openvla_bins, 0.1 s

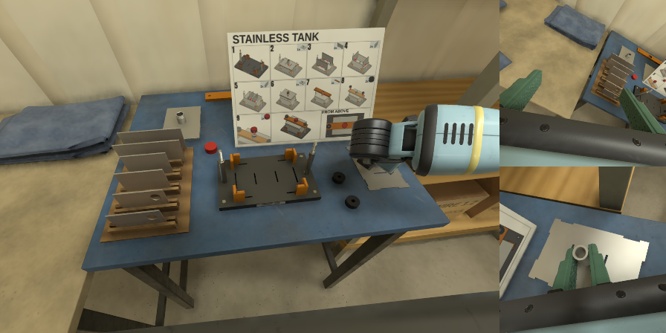R 354 -22 590, 58 14 81, 58 62 -52, 18. L -401 67 19, -23 -21 95, 92 -37 14, 110. Base. Head -5 50. Camera 464, 0 -64 -77

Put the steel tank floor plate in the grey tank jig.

128 123 122 128 128 128 0 128 128 128 128 128 128 255 128 128 128 128 128
